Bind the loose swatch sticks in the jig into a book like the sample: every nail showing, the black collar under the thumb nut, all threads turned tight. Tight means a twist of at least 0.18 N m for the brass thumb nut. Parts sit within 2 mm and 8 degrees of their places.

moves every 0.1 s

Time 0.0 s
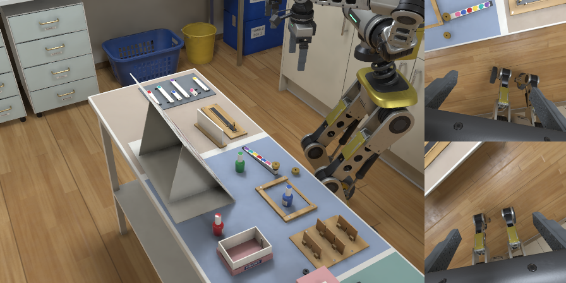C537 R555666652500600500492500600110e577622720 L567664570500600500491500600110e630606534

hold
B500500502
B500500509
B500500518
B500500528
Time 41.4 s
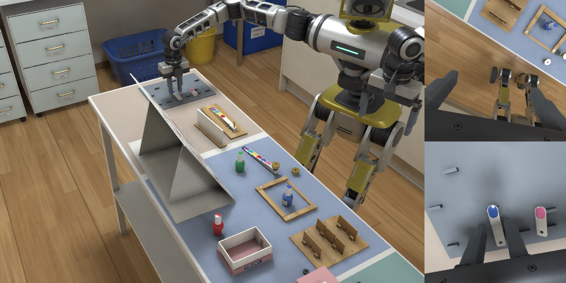C537 R464732636500600500587500549028e522660675 L610664484500600500426500567110e681606500

R500508500
R500504500
hold
hold
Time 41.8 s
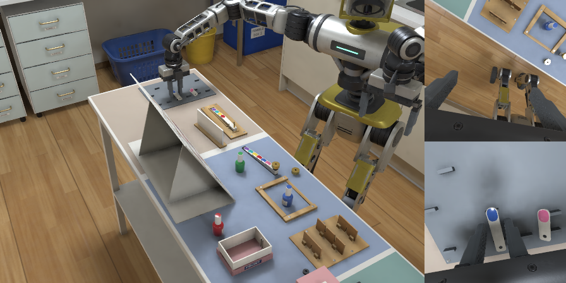C537 R464735636500600500587500549028e522660675 L610664484500600500426500567110e681606500

hold
R500500500500500500472
hold
hold
hold
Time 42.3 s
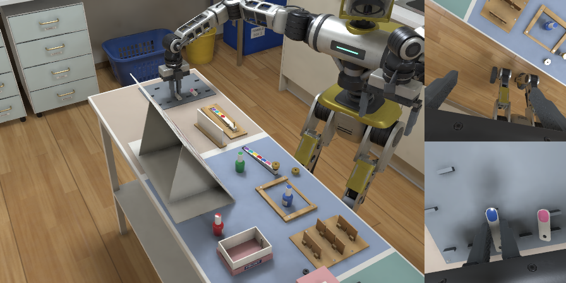C537 R464735636500600500587500549015e522660675 L610664484500600500426500567110e681606500

R500494500
R501485499
R506478494
R515474485
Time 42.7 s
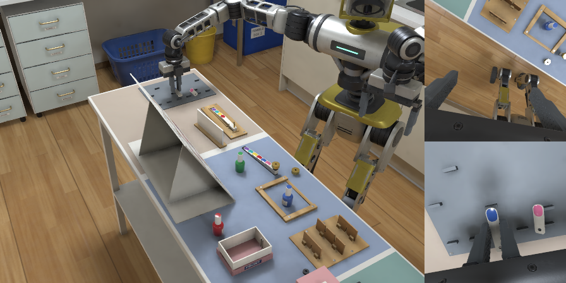C537 R465729635500600500587500549015e523660676 L610664484500600500426500567110e681606500

R525478475
R533489467
R537498462
R539500461
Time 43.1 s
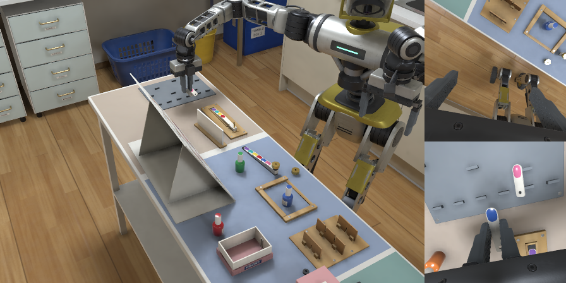C537 R479723622499600500587500549015e524660677 L610664484500600500426500567110e681606500

R539500461
R539500461
R539500461
R538500462
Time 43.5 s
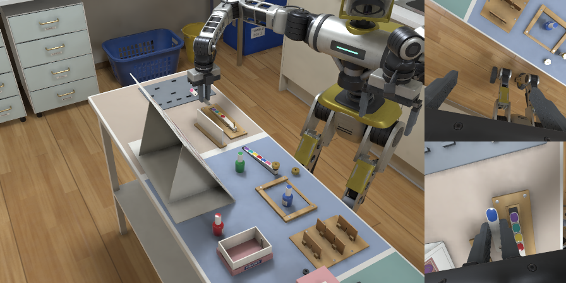C537 R496723605499600500587501549015e520658672 L610664484500600500426500567110e681606500

R538501462
R538501461e479492469 Le500500500
R534504466
R526509474
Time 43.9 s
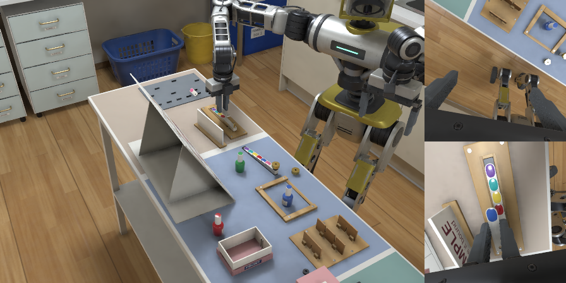C537 R511724589499600500587501549015e511656659 L610664484500600500426500567110e681606500

R517511485
R506507494
R501503498
hold
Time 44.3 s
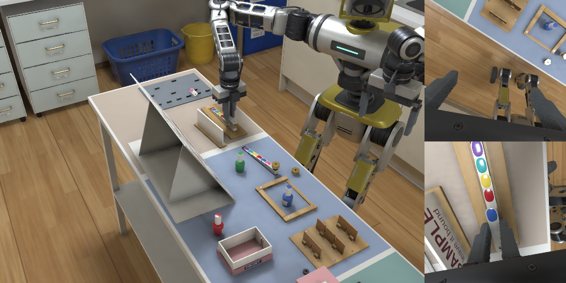C537 R516727585500600500587500549015e509656654 L610664484500600500426500567110e681606500

hold
hold
R499500501
R499501501
R500504501
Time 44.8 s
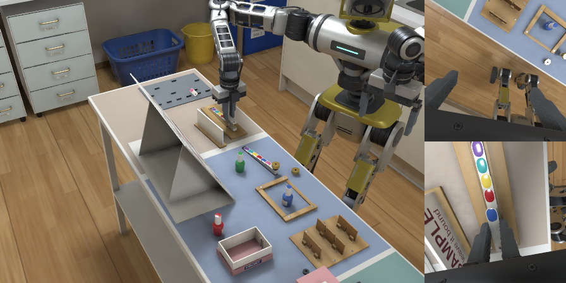C537 R516727585500600500587500549015e509656655 L610664484500600500426500567110e681606500

R500506501
R500509500
R500511500
R500508500
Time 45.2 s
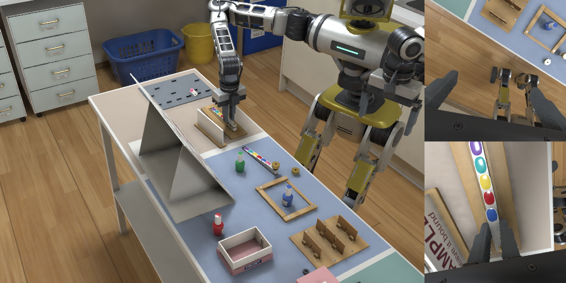C537 R516731585500600500587500549015e508657654 L610664484500600500426500567110e681606500

R500504500
hold
hold
hold
R500500500500500500513
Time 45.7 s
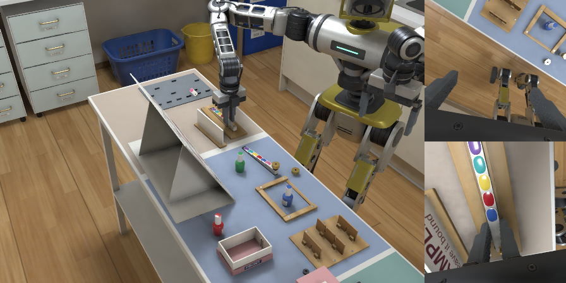C537 R516732585500600500587500549015e508657654 L610664484500600500426500567110e681606500

hold
hold
hold
R499495501
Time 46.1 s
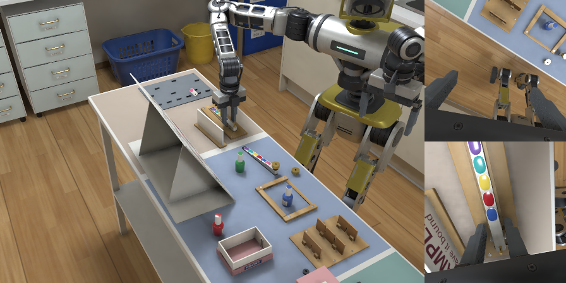C537 R516732585500600500587500549028e508657654 L610664484500600500426500567110e681606500

R498485503
R493479513
R484480526
R477487538
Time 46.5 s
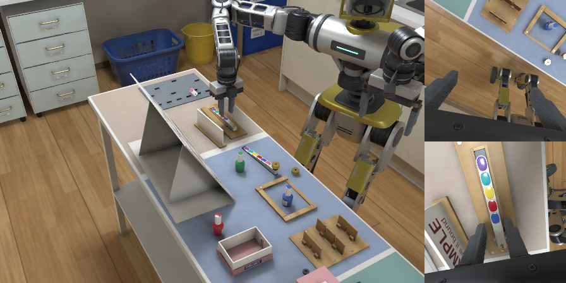C537 R512725591500600500587500549028e512657662 L610664484500600500426500567110e681606500

R473494545501499500500
R471499549
R471500549
R471501549e529510526
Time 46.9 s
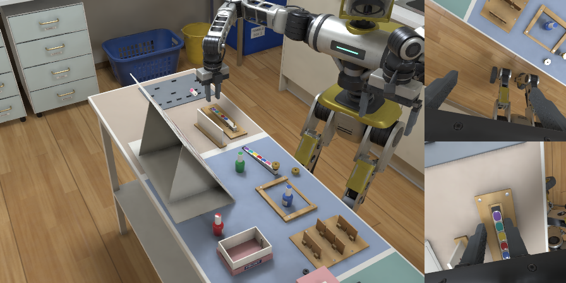C537 R500723611500600500587500550028e525660678 L610664484500600500426500567110e681606500

R470501549e526509522
R470501548e522507517
R471501549e517504512
R475504542e512503508
